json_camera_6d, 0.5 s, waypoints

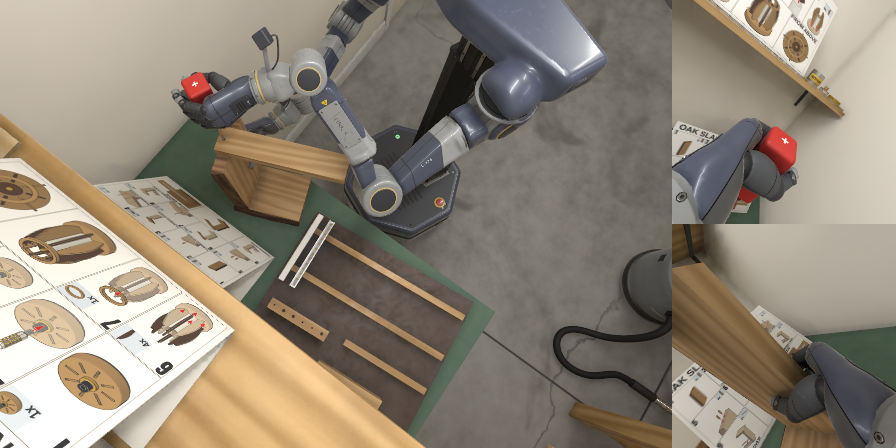R -248 -167 1168, -23 97 1, -97 -23 5, 22, tips 15 26 124, 21 63 125, 4 64 125, -12 64 121, -27 63 109. L -283 -247 801, -88 -34 33, 43 -87 24, 9, tips 19 -29 122, 22 -58 123, 4 -47 122, -13 -52 120, -27 -70 109. Base. Camera 2103, 0 -24 -97
{"right": {"position": [-0.248, -0.167, 1.168], "rotation": [-0.054, -0.002, -0.999, -0.972, -0.231, 0.053], "gripper": 0.022, "thumb": [0.015, 0.026, 0.124], "index": [0.021, 0.063, 0.125], "middle": [0.004, 0.064, 0.125], "ring": [-0.012, 0.064, 0.121], "little": [-0.027, 0.063, 0.109]}, "left": {"position": [-0.283, -0.247, 0.801], "rotation": [-0.210, -0.353, -0.912, 0.428, -0.871, 0.239], "gripper": 0.009, "thumb": [0.019, -0.029, 0.122], "index": [0.022, -0.058, 0.123], "middle": [0.004, -0.047, 0.122], "ring": [-0.013, -0.052, 0.120], "little": [-0.027, -0.070, 0.109]}, "base": [0.000, 0.000, 0.000]}

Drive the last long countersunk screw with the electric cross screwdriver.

{"right": {"position": [-0.248, -0.166, 1.168], "rotation": [-0.060, -0.001, -0.998, -0.970, -0.234, 0.059], "gripper": 0.007, "thumb": [0.019, 0.060, 0.112], "index": [0.020, 0.046, 0.119], "middle": [0.005, 0.054, 0.121], "ring": [-0.012, 0.059, 0.120], "little": [-0.027, 0.061, 0.109]}, "left": {"position": [-0.287, -0.244, 0.817], "rotation": [-0.222, -0.336, -0.915, 0.435, -0.874, 0.216], "gripper": 0.000, "thumb": [0.017, -0.053, 0.114], "index": [0.021, -0.048, 0.120], "middle": [0.005, -0.045, 0.122], "ring": [-0.012, -0.051, 0.120], "little": [-0.027, -0.068, 0.109]}, "base": [0.000, 0.000, 0.000]}
